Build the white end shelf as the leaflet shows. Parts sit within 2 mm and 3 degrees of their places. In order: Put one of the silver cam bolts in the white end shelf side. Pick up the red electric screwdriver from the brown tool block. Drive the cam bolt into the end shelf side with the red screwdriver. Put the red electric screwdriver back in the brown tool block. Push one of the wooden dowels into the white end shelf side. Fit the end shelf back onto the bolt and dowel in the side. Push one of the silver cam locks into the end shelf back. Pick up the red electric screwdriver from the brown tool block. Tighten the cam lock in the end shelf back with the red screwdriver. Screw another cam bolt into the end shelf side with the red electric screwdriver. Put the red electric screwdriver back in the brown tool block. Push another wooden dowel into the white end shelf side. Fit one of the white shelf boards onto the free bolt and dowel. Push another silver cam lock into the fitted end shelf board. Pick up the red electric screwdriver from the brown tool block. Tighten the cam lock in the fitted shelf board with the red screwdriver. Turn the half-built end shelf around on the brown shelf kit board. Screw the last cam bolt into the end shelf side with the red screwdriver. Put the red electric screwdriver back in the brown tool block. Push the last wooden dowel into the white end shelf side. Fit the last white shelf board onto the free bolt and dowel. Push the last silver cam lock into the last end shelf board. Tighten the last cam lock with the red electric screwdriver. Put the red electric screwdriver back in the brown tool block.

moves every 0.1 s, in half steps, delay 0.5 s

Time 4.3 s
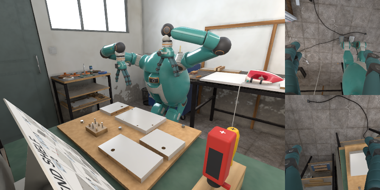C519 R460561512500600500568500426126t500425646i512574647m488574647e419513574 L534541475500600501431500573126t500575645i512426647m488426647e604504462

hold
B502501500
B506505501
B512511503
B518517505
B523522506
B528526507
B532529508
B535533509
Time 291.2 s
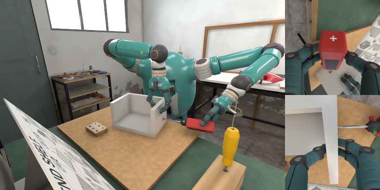C519 R516566402501600499590499457011t500485645i512514645m488514646e460502452 L563581389432568473464436432035t500526645i512473646m488473646e658513445

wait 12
R502526500t500517493i500488496m500487496 L498498500500502502500
R502524500t500501500i500499500m500499500 L508498496
R502512500t500499500i500501500m500501500 L517496489
R500502500t500498500i500503500m500503500 L523488485500498500500
R500492500t500497500i500504500m500504500 L519464487e509498520
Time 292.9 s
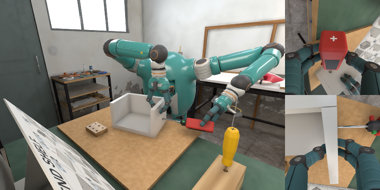C519 R516566402501600499590499457011t500485645i512514645m488514646e460502452 L563581389432568473464437432035t500526645i512473646m488474646e658513445

Rt500493499i500508500m500509500 L512444495e511498523
Rt500491500i500509501m500509501 L506444498
Rt500493500m500507500 L506460498
Rt500497500 L504478498
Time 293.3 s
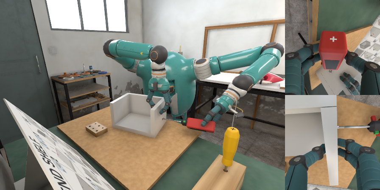C519 R516567402501600500590499457016t500482645i512515646m488515646e460503452 L566580387432568474464437431035t500526645i512473646m488473646e659512447

Rt500499500m500502500
Ri500501500
Ri500501500
hold
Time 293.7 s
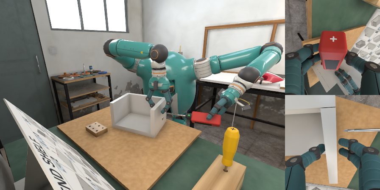C519 R516566402501600500590499457033t500474645i512524646m488524647e460502452 L568569386432568473464437431035t500526645i512473646m488473646e661512451

hold
L500500502
L500500504
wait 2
L500498500
hold
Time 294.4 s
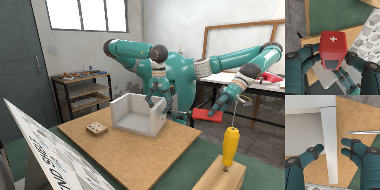C519 R516566402501600500590499457036t500473645i512526646m488526647e460502452 L568568386432568473464437431035t500526645i512473646m488473646e661512451

R500490500 L498492496494504498500
R500470500 L495484488486510493500
R500448500 L489470475473516485500
R500434500e511470511 L482454455465522482500
R500424500e515464513 L475442437459526478500
R500418500e517464515 L472438425457528478500
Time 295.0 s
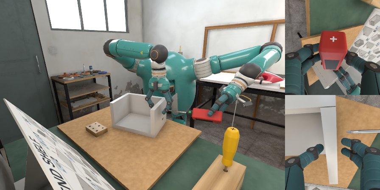C519 R516566402501600500590499457036t500473645i512526646m488526647e460502452 L568568386432568473464437432035t500526645i512473646m488473646e661512451

R500424500 L470436420457528478500
R500442500 L468438418457528478500
R500462500 L467438416457526478500
R500484500 L467442416457526478500
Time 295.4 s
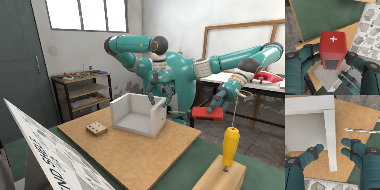C519 R516554402501600500590499457036t500473645i512526646m488526647e462496454 L565561379436569468448429452035t500526645i512473646m488473646e658512444

R500498500 L465444414457528478500
L465444412457528478500e443494447
L467448414457526478500
L467452414455526478500
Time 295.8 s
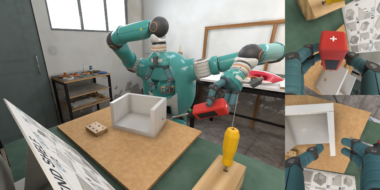C519 R516539402501600500590499457036t500473645i512526646m488526647e465491456 L558547361439568459429430489035t500526645i512473646m488473646e649513431

L469460416455528478500
L470464418455528478500
L474478423457526478500
L476492431457526478500
